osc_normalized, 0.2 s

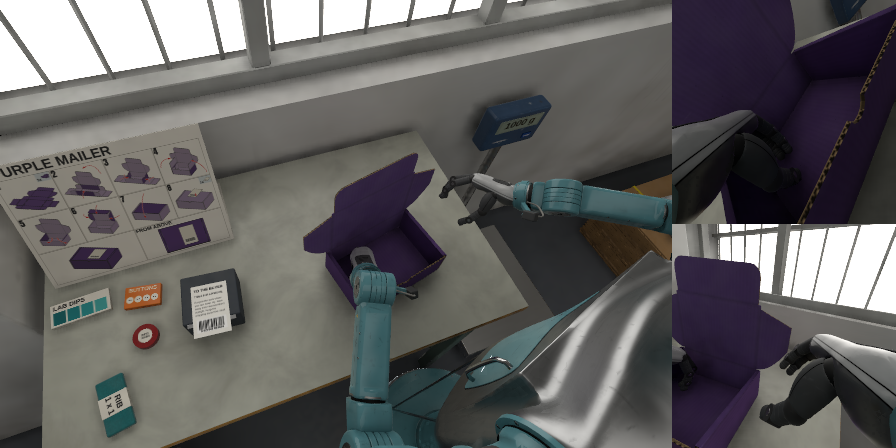R 425 -191 137, 24 57 -79, 97 -10 22, 60, tips 15 9 124, 21 84 125, 4 84 125. L 445 57 18, 3 -1 -100, -89 46 -3, 24, tips 15 -27 124, 21 -66 126, 4 -66 125. Base. Camera 194 362 881, 40 -34 -85, -58 -81 5

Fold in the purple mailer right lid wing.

[0.007, -0.028, 0.005, 0.150, 0.085, -0.129, -0.25, 0.000, 0.000, 0.000, 0.000, 0.000, 0.000, 0.000, 0.000, 0.000, 0.000, 0.000, 0.000, 0.000, 0.000, 0.000, 0.55, 0.000, 0.000, 0.000, 0.000, 0.000, 0.000, 0.000, 0.000, 0.000, 0.000, 0.000, 0.000]
